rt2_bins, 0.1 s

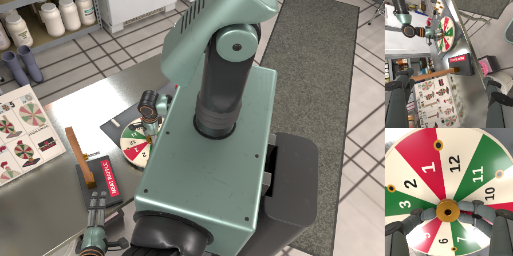R 301 -359 35, 0 0 -100, 61 -79 0, 35, tips 0 -29 129, 12 23 130, -12 23 130. L 297 58 247, 28 -77 -57, -19 54 -82, 126, tips 0 75 145, 12 -74 147, -12 -74 147. Base. Camera 40 304 1127, 8 -58 -81, -97 -25 8

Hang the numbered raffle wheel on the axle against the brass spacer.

0 128 128 131 128 128 128 221 128 132 125 128 125 126 128 125 126 128 128 128 128 128 128 0 128 128 128 128 128 128 128 128 128 128 128 128
